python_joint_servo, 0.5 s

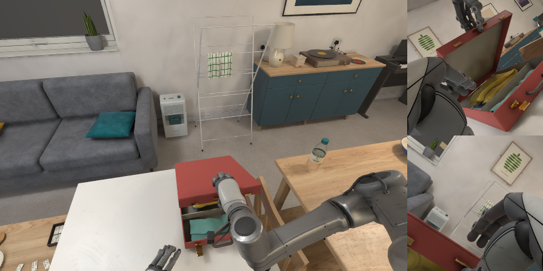R joints 39 51 -95 128 -34 -91 108, 508 -159 266, 54 -2 -84, 84 -3 54, 38, tips 14 23 134, 25 77 136, 6 77 135, -11 78 132. L joints -28 16 -41 110 -17 -4 12, 358 40 112, 50 -35 -79, -64 46 -61, 104, tips 9 10 133, 25 -113 135, 6 -113 136, -11 -113 131. Torso joints 922. Base. Head -13 40. Camera 135 -20 850, 75 -17 -64, -23 -97 0
right.servo_j([0.686, 0.898, -1.658, 2.227, -0.591, -1.587, 1.892])
right.gripper.move(0.038)
right.move_thumb(0.014, 0.023, 0.134)
right.move_index(0.025, 0.077, 0.136)
right.move_middle(0.006, 0.077, 0.135)
right.move_ring(-0.011, 0.078, 0.132)
left.servo_j([-0.493, 0.281, -0.717, 1.922, -0.296, -0.062, 0.209])
left.gripper.move(0.104)
left.move_thumb(0.009, 0.010, 0.133)
left.move_index(0.025, -0.113, 0.135)
left.move_middle(0.006, -0.113, 0.136)
left.move_ring(-0.011, -0.113, 0.131)
torso.move(0.922)
base.move(0.000, 0.000, 0.000)
head.move(-0.227, 0.698)

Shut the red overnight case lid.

right.servo_j([0.665, 0.886, -1.668, 2.205, -0.628, -1.589, 1.902])
right.gripper.move(0.036)
right.move_thumb(0.014, 0.025, 0.135)
left.move_middle(0.006, -0.112, 0.136)
